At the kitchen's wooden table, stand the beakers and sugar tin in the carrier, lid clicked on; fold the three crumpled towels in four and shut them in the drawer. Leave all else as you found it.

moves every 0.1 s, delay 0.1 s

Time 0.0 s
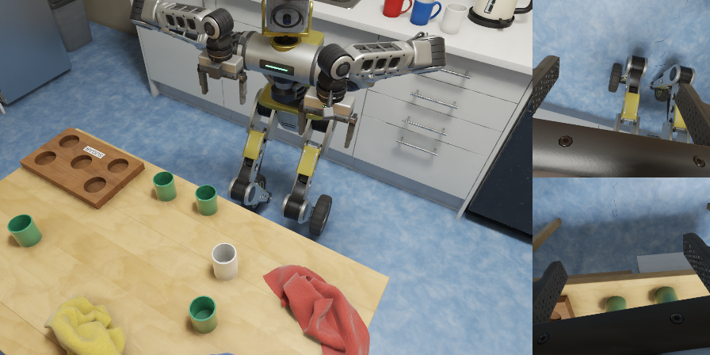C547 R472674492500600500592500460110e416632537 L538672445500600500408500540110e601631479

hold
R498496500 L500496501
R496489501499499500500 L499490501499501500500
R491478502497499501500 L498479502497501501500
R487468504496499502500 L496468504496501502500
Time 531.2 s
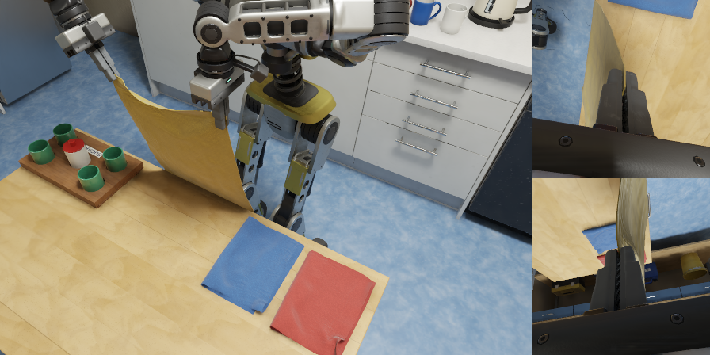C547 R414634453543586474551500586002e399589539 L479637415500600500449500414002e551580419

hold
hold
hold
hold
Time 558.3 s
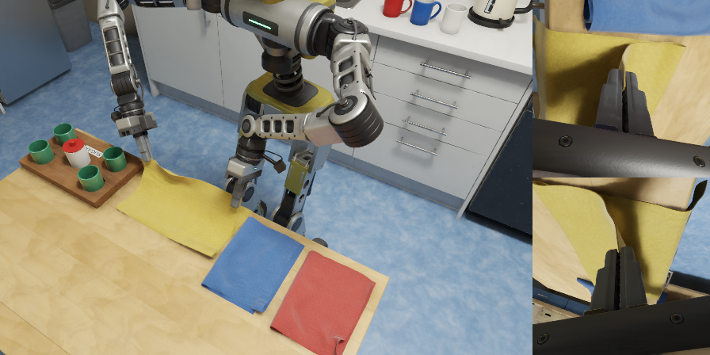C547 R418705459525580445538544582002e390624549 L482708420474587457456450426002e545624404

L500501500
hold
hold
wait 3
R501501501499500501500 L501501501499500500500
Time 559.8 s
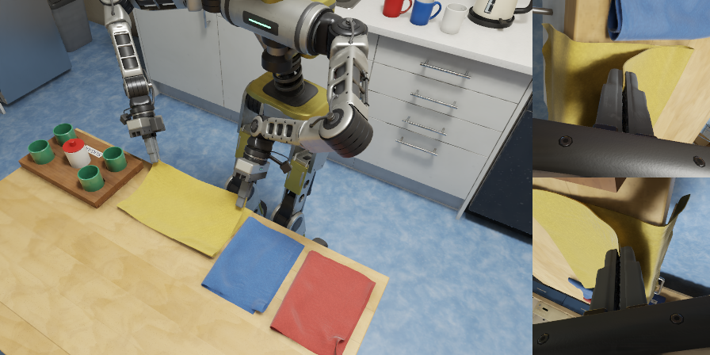C547 R422712465522577440533551579002e391631555 L485714425470580448459440431002e541633405

R506510509496499502500 L505510508495500503500e465493505
R504508507497499502500 L503506505496500502500e463487506
R502505504499499501520 L503503503498500500520e474492507
R503502505 L504502504499499500500e485497504
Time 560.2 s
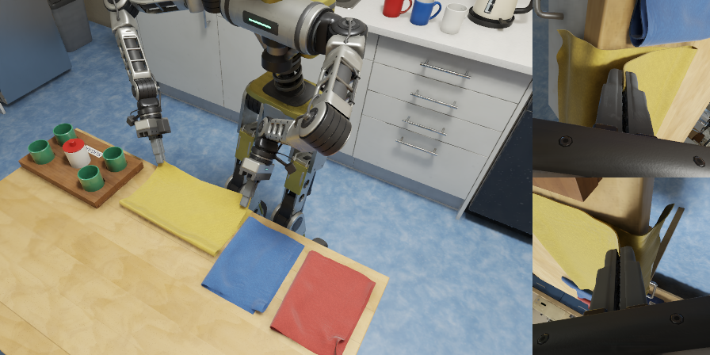C547 R424717468520575437530556577002e392636560 L487718428466575443462434436002e529632408

R504500507500500501519 L505500506499500500522e490501504
R505500510 L505499510500500500500e494504503
R506498511 L507498512e494502502
R508495513 L508495513e494503503
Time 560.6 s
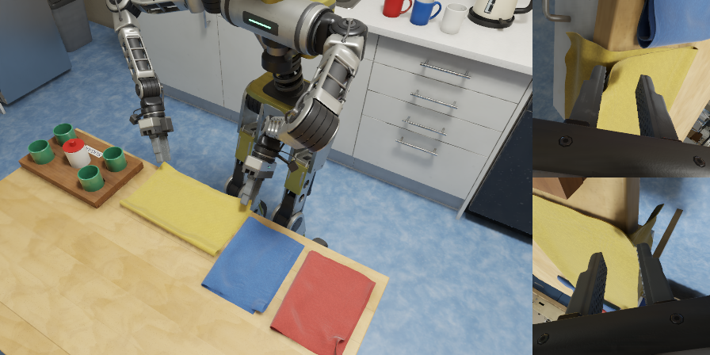C547 R426717471519575437530557577030e393637563 L489718431466574442462433436030e525632409

R508492514 L508492514
R508488514 L507488514
R507485512 L506486512
R505485508 L505486509
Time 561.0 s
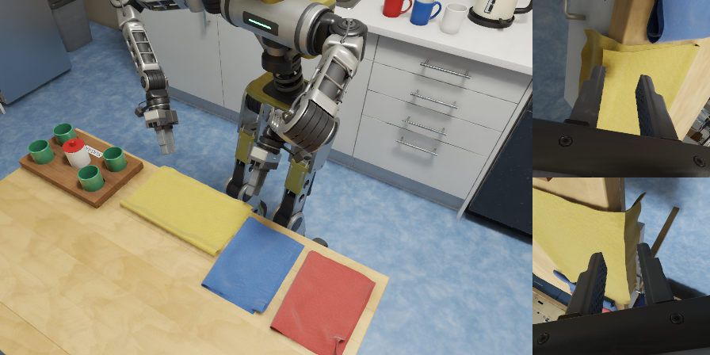C547 R429713477519575437530557577030e394636569 L493714437466574442462433436030e523633410

R503487505 L503487506
R502493503 L501492502
hold
R500500500 L500500500
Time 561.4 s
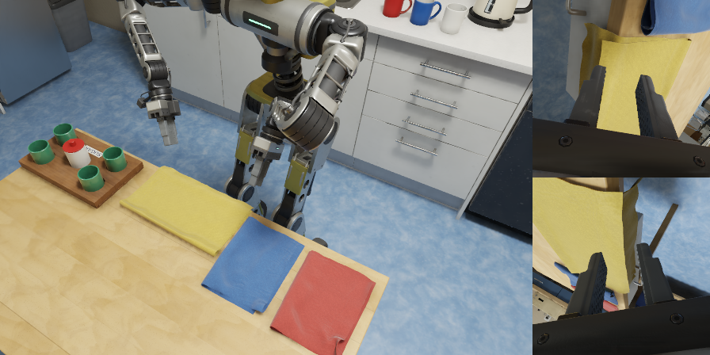C547 R431708480519575437530557577030e395634574 L494709440466574442462433436030e522631410

hold
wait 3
L501501501501500500500
R500500500499500500500 L501502502502499499500
R500501500499499500500 L501503502503499499500
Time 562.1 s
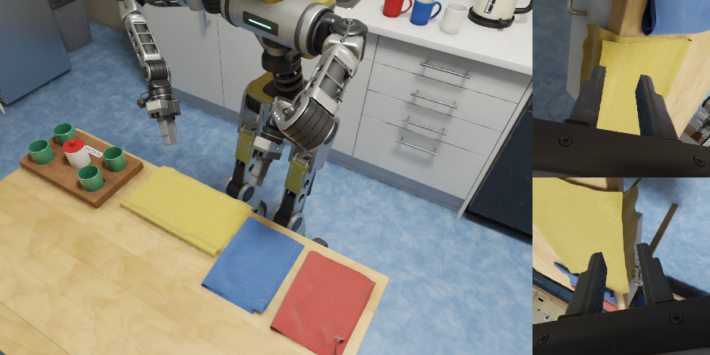C547 R431708480519575437530557577030e395634574 L494709440467575443462434435030e523631410

R499501500499499500500 L501503502504499499500
R499501500498499500500 L501503503506498499500
L502504504507497499500
R499501500498499501500 L502505505508497499500
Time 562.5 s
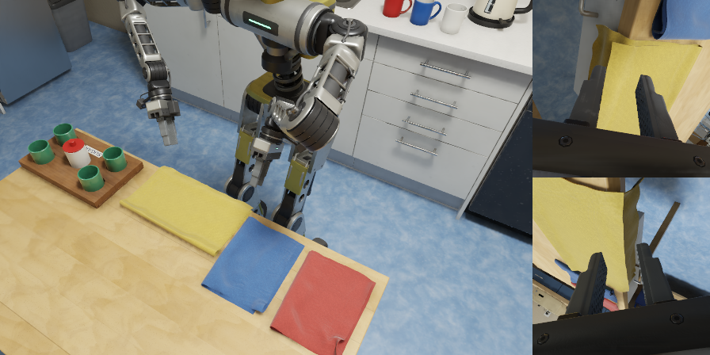C547 R431709480520574435528559576030e395634574 L495711441469579448463439430030e525631409

R499502500498499501500 L503506505509497499500
R499502500498499501500 L502507506510497499500
R499502500497498501500 L503508507511497499500e518503497
R499502500497498501500 L503508507512496498500e525507496
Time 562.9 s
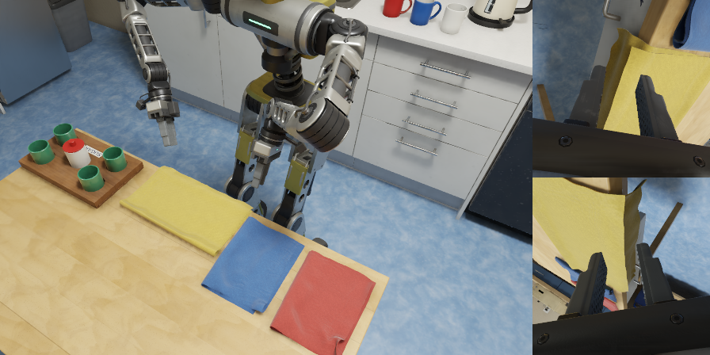C547 R430709480520572434526561574030e395635575 L496714444473587458465451420030e529630407

R500502501497498501500 L504508508513496498500e529509496
R499502501496498501500 L504508509514496498500e530509497
R498502500496498501500 L504508510514495498500e529510498
R498502500496498501500e503504505 L503507509514495498500e527509500
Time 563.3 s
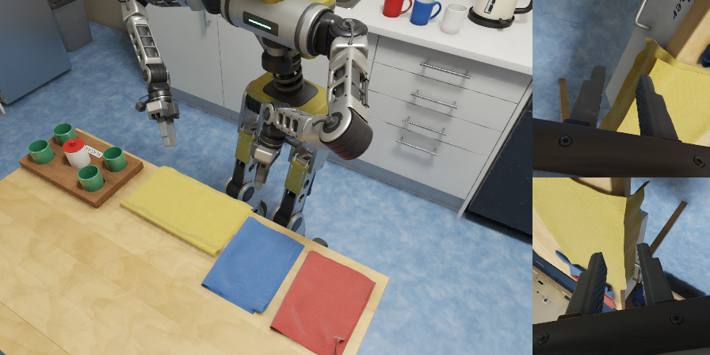C547 R430710480521569430523566572030e396635576 L498717447479594475469469410030e541633405

R499502500496498501500 L502507509514494499500
R499503501497498501500 L502506509514493500500
R498502500497498501500 L502505509514493501500
R498502500496498501500 L502504509514494500500
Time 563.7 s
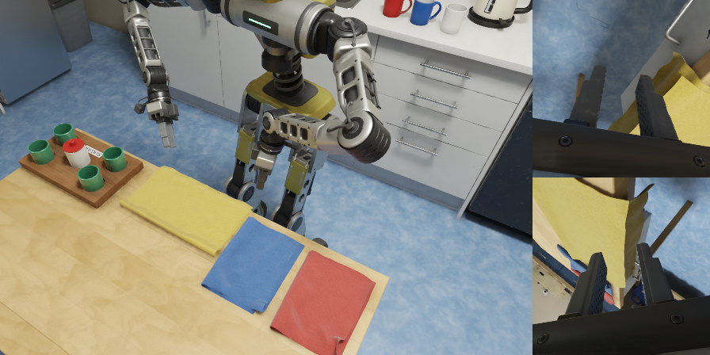C547 R429711480522565428519570569030e397637578 L499720451482598493478489403030e551636405

R499502500496498501500 L502504509514494500500
R499503501497498501500e503506504 L501504509514493500500
R498503501497498501500 L501503509514493500500
R498502501496498501500 L501502508514493500500
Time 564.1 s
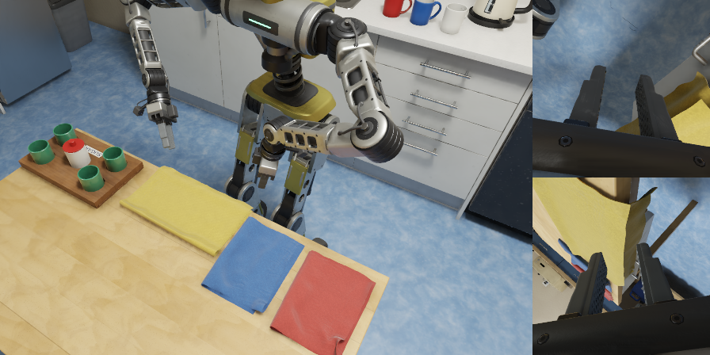C547 R428712480524561425516574565030e398639579 L500722456482597515489513401030e559636406

R499502500496498501500 L500502507513493500500
R499502500496498501500 L500502507513492501500
R498502500496498501500 L499502506513492502500
R498503501497498501500 L499501506512491502500
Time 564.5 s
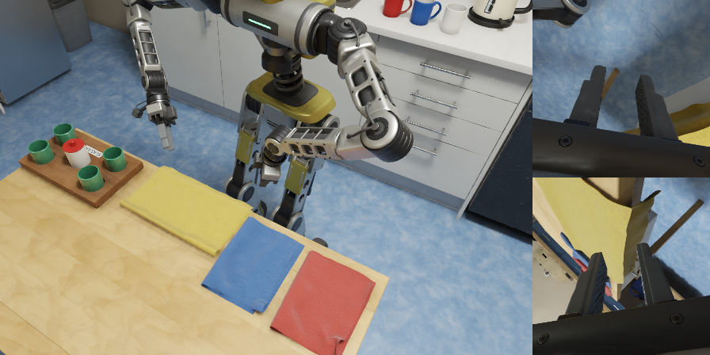C547 R428713481525557422513578562030e399640580 L500723458479593530499530405030e563636406

R498502500497498501500 L499500505512491502500e510499502
R499502500496498501500 L499500504512491502500
R499502500496498501500 L498500504512491502500
R499502501497498501500e499499498 L498500505511492501500
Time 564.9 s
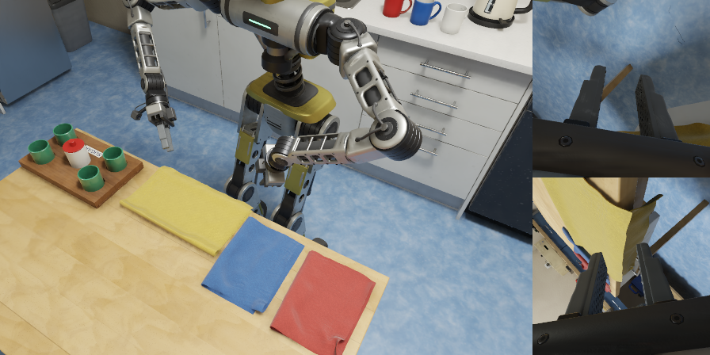C547 R427714481527554420510581558030e399641581 L499723461472586543511547412030e567636407

L499500502507495501500
hold
hold
R500501500499500500500
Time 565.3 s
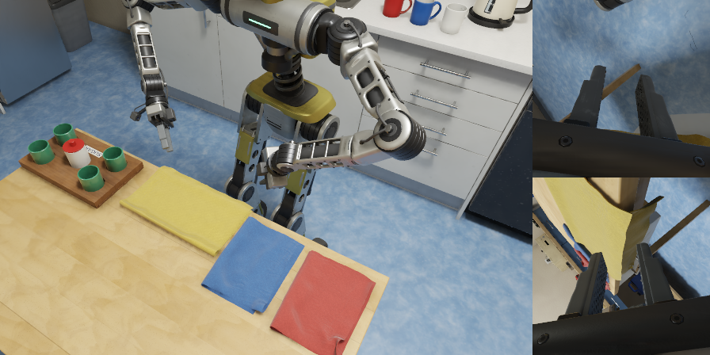C547 R427715481527552419508582556030e399641580 L499723461468582548515555418030e570637408

hold
R500500500500500500500
hold
hold
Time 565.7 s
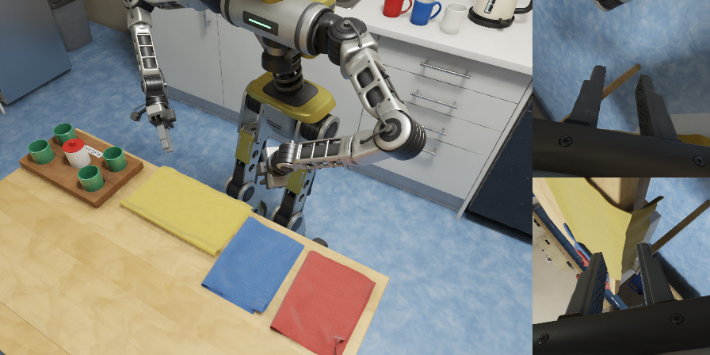C547 R427715481527552419508583556030e399641580 L499723461468582548515555418030e570637408

R499501500499499501500 L499500501505496501500
R499502500497498501500 L498499502510492502500
R499502500496498501500 L498499501511489502500
R499502501496498501500 L498499500510489503500
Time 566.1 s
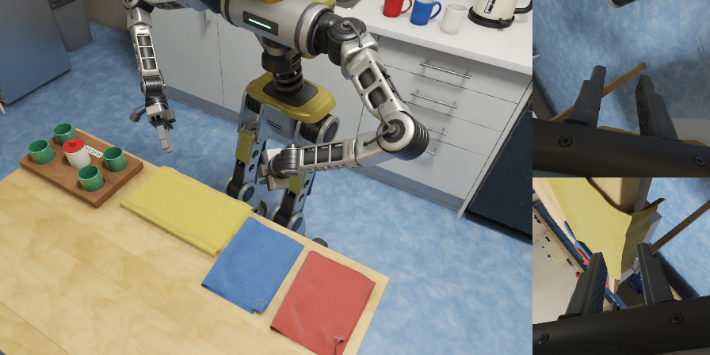C547 R427715481528550418506584553030e399641580 L498722462463576553521562425030e572638409

R499503501496498501500 L497499498509489504500
R499503501497498501500 L497499497509488503500
R498502500497498501500 L497499497510488503500
R498502500496498501500 L498499497510488504500
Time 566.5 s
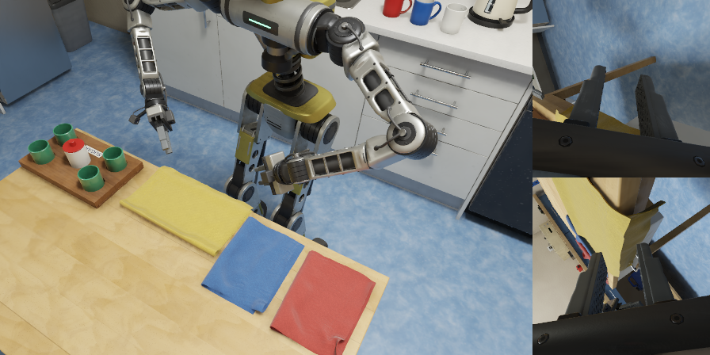C547 R426716481530545416503587548030e399643579 L497722461448565556531575441030e580642413

R499502501496498501500 L498499496509488504500
R499502501497498501500 L498499495509488503500
R499502500497498501500 L498499494508488504500
R498502500496498501500 L499499492507487504500
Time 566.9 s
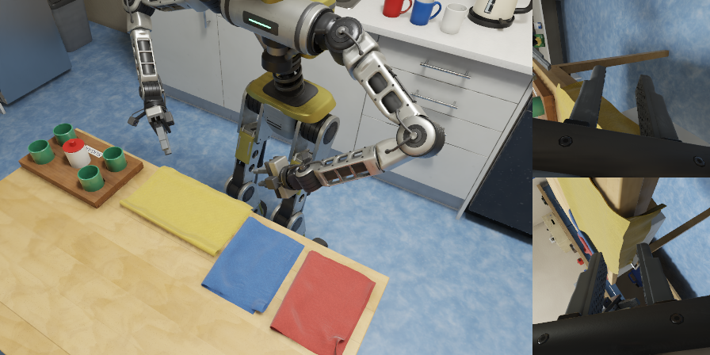C547 R426717481532542415500590544030e399643579 L496722459437556554536583456030e585646417

R499503501496498501500 L500499491506487504500
R499503501496498501500 L500499490505487505500
R499502501496498501500 L500500489505486505500
R498502501497498501500 L501500489505486504500
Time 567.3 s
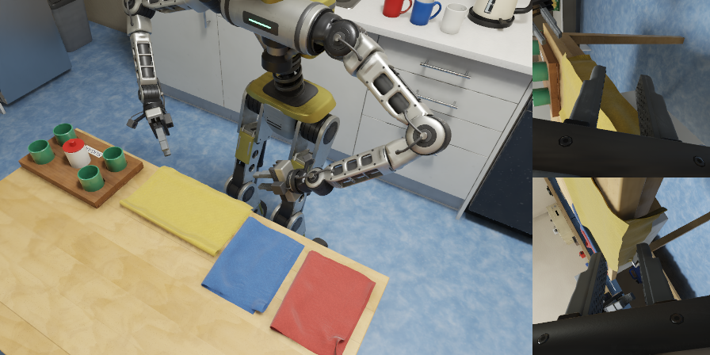C547 R425718482534537413497592539030e399645578 L496721455424547545537588471030e592649423

R499502501497498501500 L501499489506486504500
R499502500496498502500 L501499488505486505500
R499502500496498501500 L502500487503486505500
R499502501497498501500 L504500486502486504500
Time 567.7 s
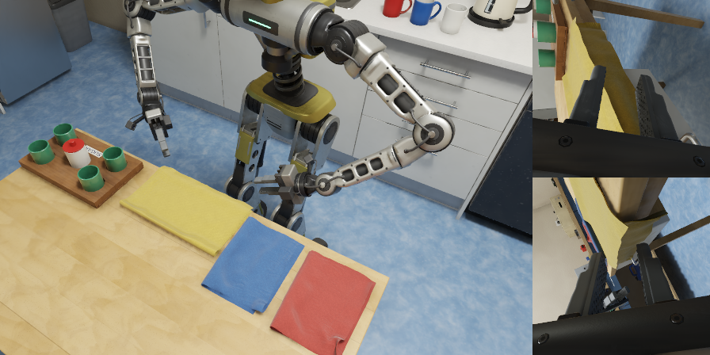C547 R424719482536533413494594533030e399646577 L496721450413538531536592486030e598652430

R499503501497498501500 L505500486501486504500
R499502501497498501500 L505500487500487504500
R499502500497498501500 L505500488500488504500
R499502500497498501500 L505500488500489504500
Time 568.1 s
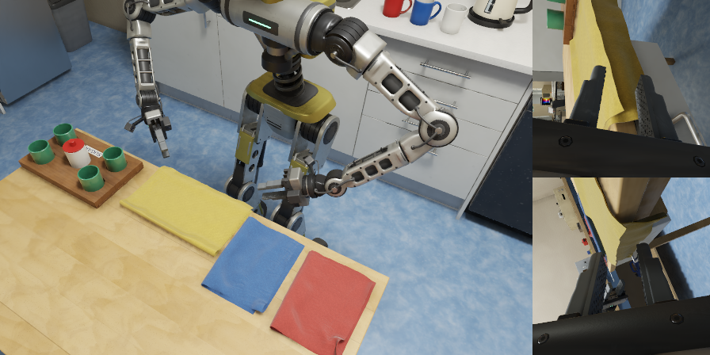C547 R424720482538530412492595529030e399648576 L498721444406533513533594495030e604655438

L504500490501491504500
R499501501498499501500 L504500491501492503500
L503500492500493502500
R499501500499499500500 L503500494500494502500
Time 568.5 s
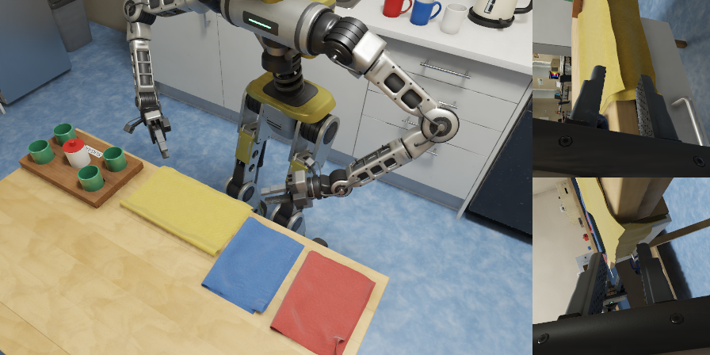C547 R424721483539527412490596525030e399649575 L500721439404528500528596500030e607658446

R500501500499499500500 L503500495500495501500
L502500496500496501500
R500500500499500500500 L501499497500497501500
L501500498
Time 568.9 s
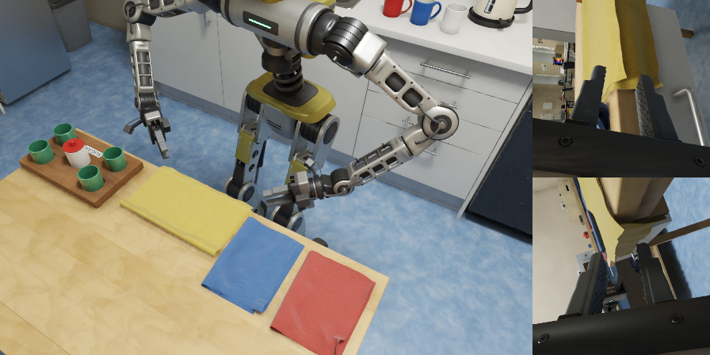C547 R424721483540526412490597524030e399649575 L501721437404526493526596502030e609660451

hold
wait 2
R500501498 L497501500
R501502496 L495502499
R502503494e498502493 L494503499
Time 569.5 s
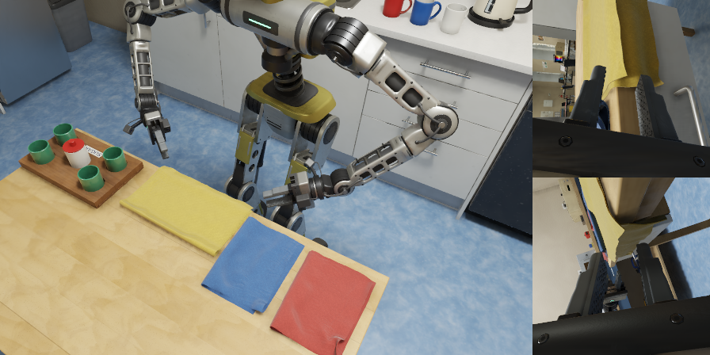C547 R424721482540526412490597524030e399650574 L501721437404526493526597502030e608661451

R503504493500500501500 L493504499
R503503492 L491505498
R504503491 L490505498
R504503491 L490504499
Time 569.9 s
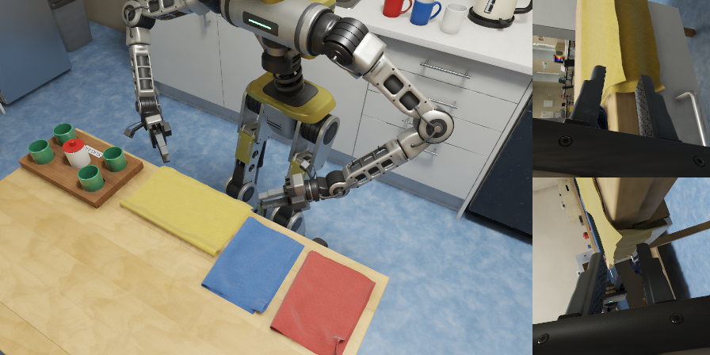C547 R425723479540526412489597523030e399652571 L497723436404526493526597502030e605665451

R504503491 L490503499
R504503491 L490503499
R504502491 L490502498
R504501492 L491501499
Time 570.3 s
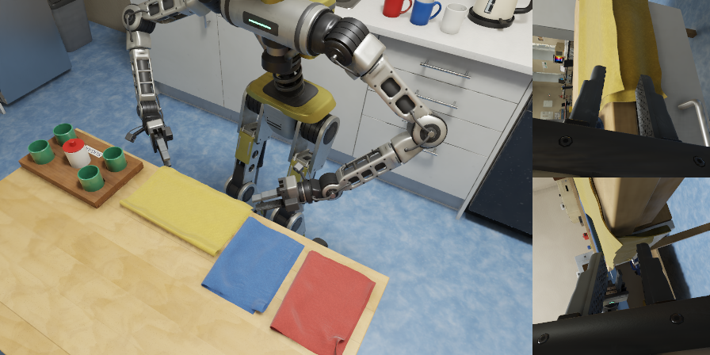C547 R427724475540526412489597523030e399654568 L493724436404526493526597502030e603668450

R504501493 L491501499
R503501493 L492501499
R502501495 L494501499
R501500497
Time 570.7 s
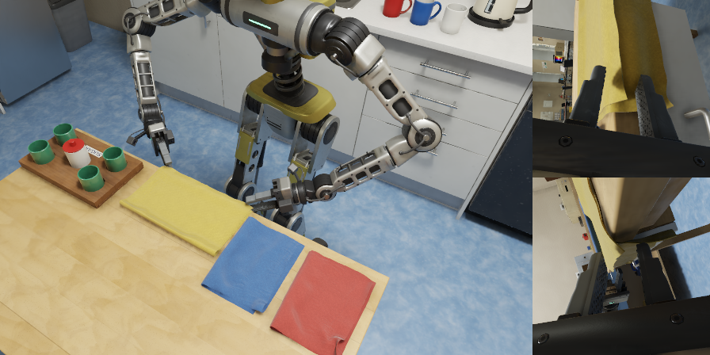C547 R428724471540526412489597524030e399655566 L489725435404526493526597502030e601670450

hold
hold
hold
R500499500500500500492 L500499500500499501492
R500498500500500500481 L500497499500499501481
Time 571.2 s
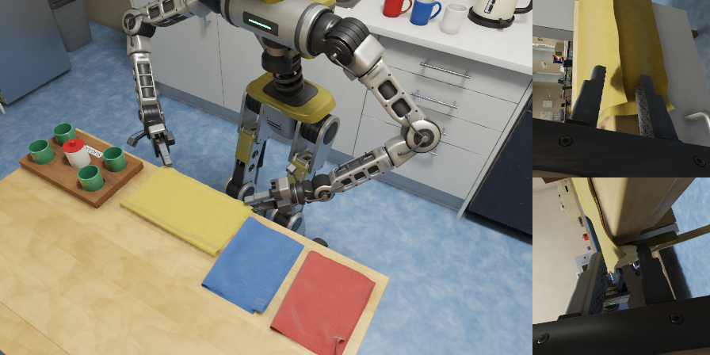C547 R428724471540526412489597523030e399655566 L489725435404526493526597502030e600670450

R500498500 L499496499500500500500
R500498500500500500489 L499497499500500500495
R499497500 L499497499500500500489
R499497500 L500497499
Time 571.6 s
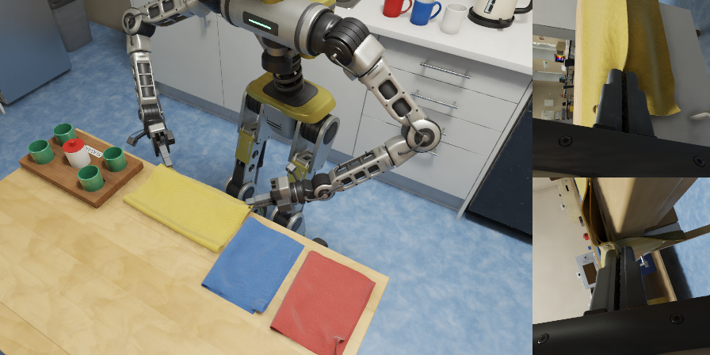C547 R428723471540526412489597523002e399655566 L488724435404525492525597502002e601670450

L500497499
hold
R500500499
hold
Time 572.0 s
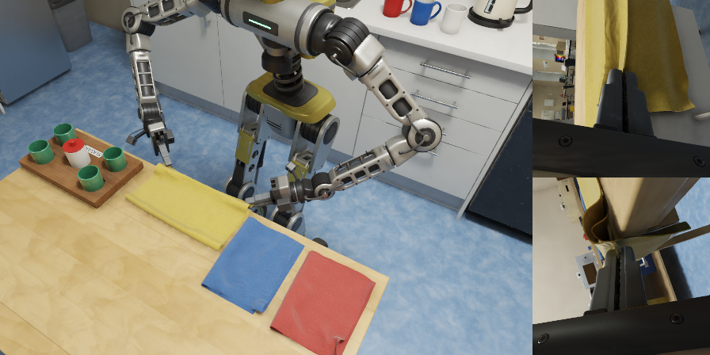C547 R428723471540526412489597523002e399654567 L488723435404526492526597502002e601670450

hold
hold
hold
hold
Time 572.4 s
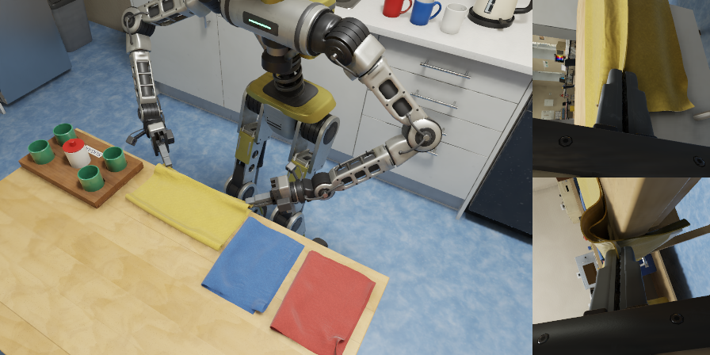C547 R428723471540526412489597523002e399654567 L488723435404526492526597502002e601670450

hold
hold
hold
hold
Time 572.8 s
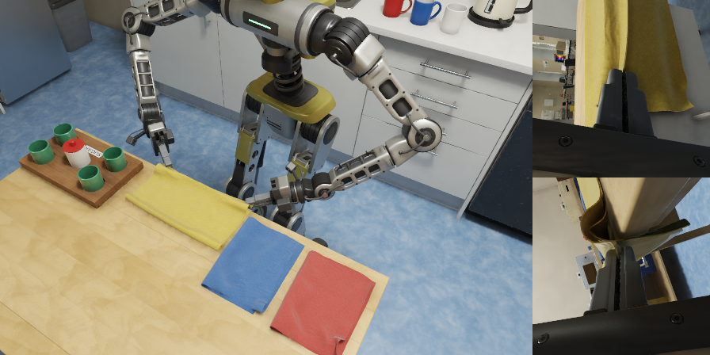C547 R428723471540526412489597523002e399655567 L488723435404526492526597502002e601670450

hold
R500498500501501500500 L500499500501500500500
R500497499502502499500 L499497499502499499500
R499494499502502497500 L499494499503498499500
R498492499504503496500 L499492499505496498500
